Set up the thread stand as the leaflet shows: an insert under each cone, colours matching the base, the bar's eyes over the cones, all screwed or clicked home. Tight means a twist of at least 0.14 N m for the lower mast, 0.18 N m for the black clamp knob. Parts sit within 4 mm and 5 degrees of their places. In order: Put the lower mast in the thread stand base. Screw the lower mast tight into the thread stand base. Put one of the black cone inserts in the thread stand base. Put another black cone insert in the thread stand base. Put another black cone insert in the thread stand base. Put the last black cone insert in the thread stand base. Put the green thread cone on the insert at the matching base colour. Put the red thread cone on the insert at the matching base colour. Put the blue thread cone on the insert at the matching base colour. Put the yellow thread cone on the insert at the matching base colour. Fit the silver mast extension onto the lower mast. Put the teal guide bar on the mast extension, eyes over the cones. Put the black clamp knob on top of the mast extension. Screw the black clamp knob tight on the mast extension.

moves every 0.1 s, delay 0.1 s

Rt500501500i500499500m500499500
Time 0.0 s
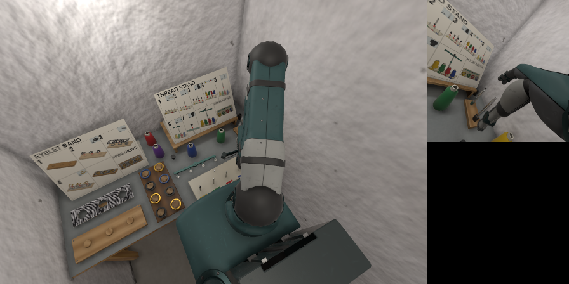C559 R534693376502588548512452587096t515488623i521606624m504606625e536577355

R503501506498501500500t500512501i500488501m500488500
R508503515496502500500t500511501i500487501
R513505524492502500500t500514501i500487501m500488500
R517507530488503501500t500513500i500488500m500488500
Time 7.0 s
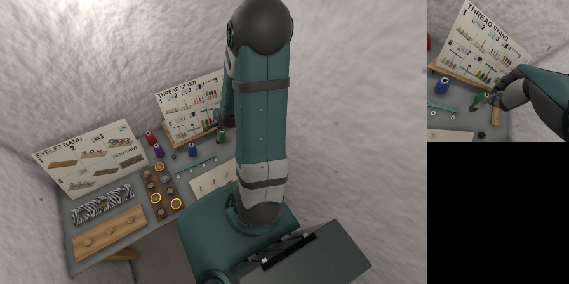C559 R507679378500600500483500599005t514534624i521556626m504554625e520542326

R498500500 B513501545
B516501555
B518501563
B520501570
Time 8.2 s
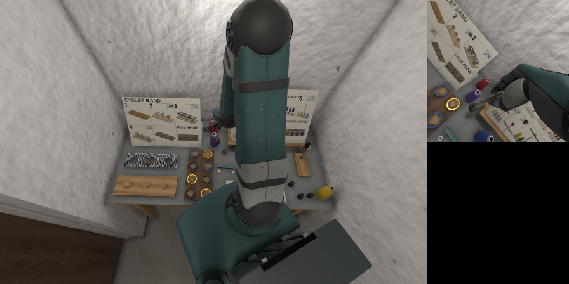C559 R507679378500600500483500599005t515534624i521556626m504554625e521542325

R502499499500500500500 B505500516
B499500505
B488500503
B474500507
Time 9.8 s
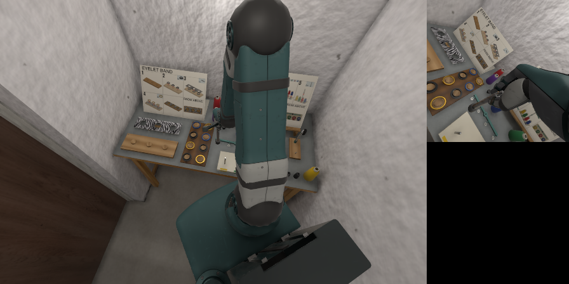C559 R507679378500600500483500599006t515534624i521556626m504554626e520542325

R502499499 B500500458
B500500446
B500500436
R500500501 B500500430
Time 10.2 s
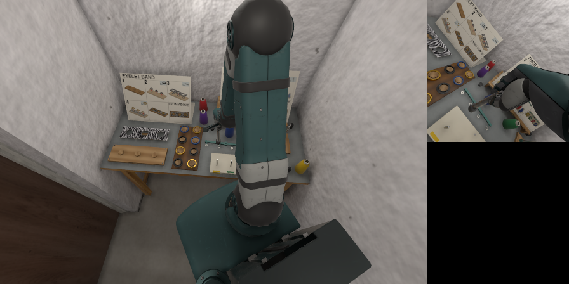C559 R507679378500600500483500599006t515534624i521556626m504554626e520542325

B500500427
B500500427
B500500429
B500500435
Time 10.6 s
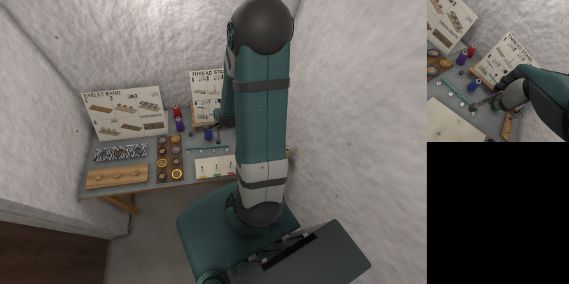C559 R507679378500600500483500599005t515534624i521556626m504554626e520542325

R500500500500500500500 B500500444
B500500455
Rt503512497m500499499 B500500467
B500500482
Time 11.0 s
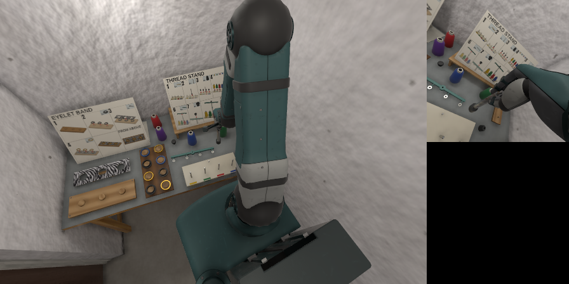C559 R507679378500600500483500599005t515534624i521556626m504554626e520542325

hold
R499500499
hold
hold
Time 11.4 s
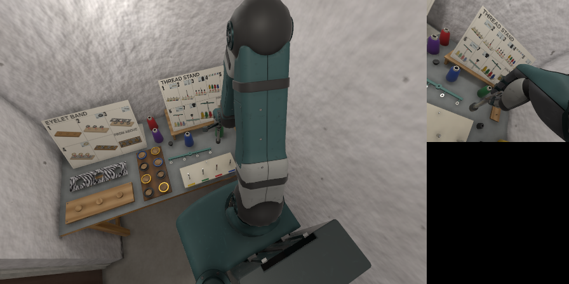C559 R507679378500600500483500599005t515534625i521556626m504554625e520542325

hold
R495509496500498500500
R488519491500496500500
R482530487500495500500
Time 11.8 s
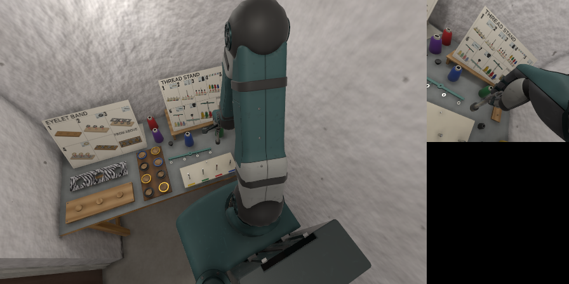C559 R505683376500600500480500598005t515534625i521556626m504554625e518545329

R479537484500493500500
R478540482500493500500
R478539482500493500500
R482535484500494500500
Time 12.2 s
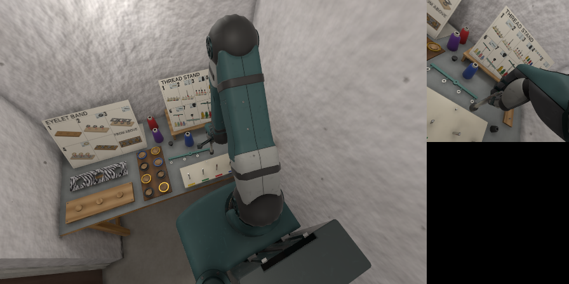C559 R496700369500600500470500596005t515534625i521556626m504554625e508559341

R486529487500495500500
R490523491
R494517495500498501500
R497509498
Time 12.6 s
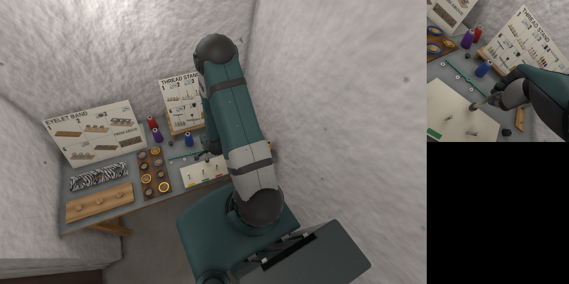C559 R492710365500600500465500594005t515534625i521556626m504554625e502570347

hold
R500499499500500500500
hold
R500500500
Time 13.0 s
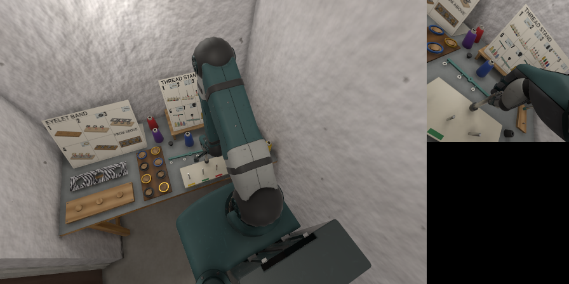C559 R492711365500600500465500594005t515534625i521556626m504554625e502570348

hold
R500502501
R500506502
R500508502
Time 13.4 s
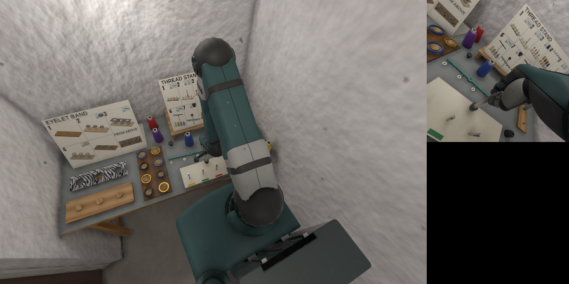C559 R491712365500600500465500594005t515534625i521556626m504554625e502572348

R500508501
R500506501
hold
R500500500
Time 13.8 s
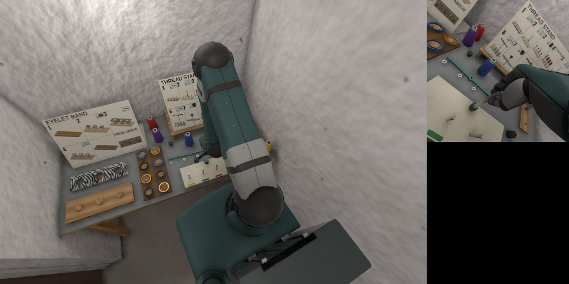C559 R492715365500600500465500594005t515533625i521554625m504554625e501574350

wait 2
R500500500501501501500
hold
R501501499501501501500
R501501499501501501500
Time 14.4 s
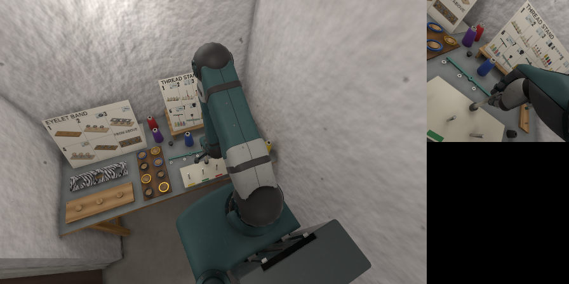C559 R492715365499600501466499594005t515533625i521554625m504554625e501575350

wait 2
Rt502509497i499492497
Rt501503499i500497499
R501501500t500499500i500501500m500501500
Rt500497500i500503500m500503500
Rt500495500i500505500m500506500
